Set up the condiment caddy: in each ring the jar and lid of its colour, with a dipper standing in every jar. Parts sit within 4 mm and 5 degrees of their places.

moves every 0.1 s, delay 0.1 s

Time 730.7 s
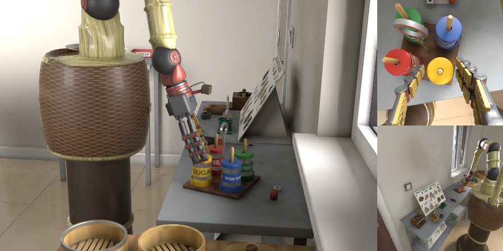C517 R510625602536593491476500403068e463465647

hold
hold
R499488501
R498476502
R496463505499500499500
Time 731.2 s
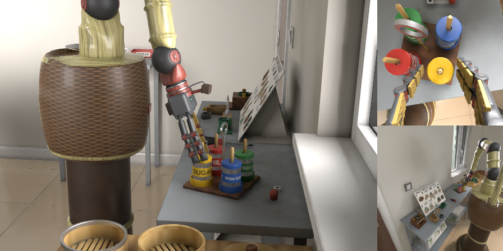C517 R510623602536593491476500403067e462464648

R493456509499500498500
R490452513499500496500
R487453515499500495500
R485456518500500494500
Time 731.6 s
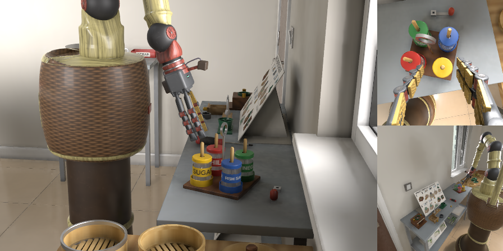C517 R508606605539591489475499403067e456450657

R484458519500500494500
R486464518500500495500
R488469515499500497500
R491477512500500498500
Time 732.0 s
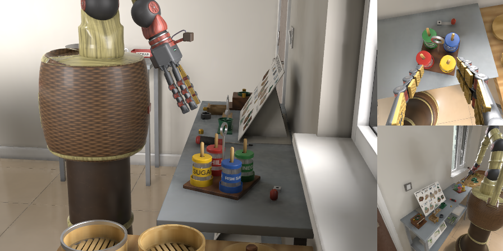C517 R502589613546588488475500403067e446439670

R493484508
R496492504
hold
hold
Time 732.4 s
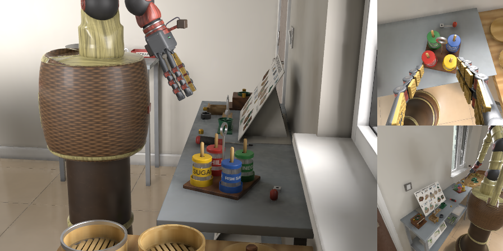C517 R500582616548587487475500403067e442434676

hold
hold
hold
hold
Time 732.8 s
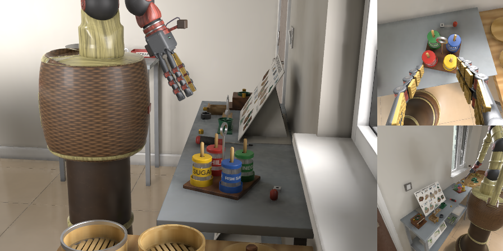C517 R500582616548587488475500403067e442434676

hold
hold
hold
hold
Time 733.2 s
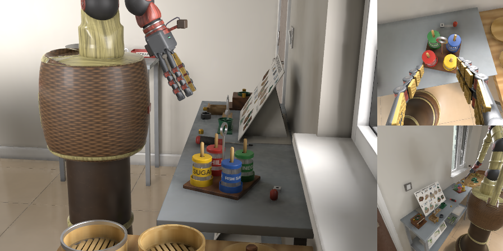C517 R500582616548587488475500403067e442434676

hold
hold
hold
hold
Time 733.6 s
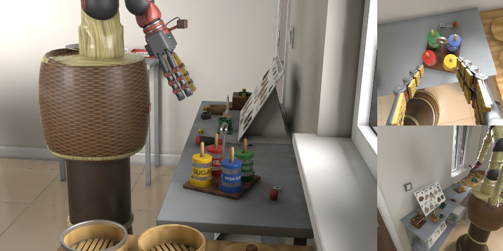C517 R500582616548587488475500403067e442434676

done
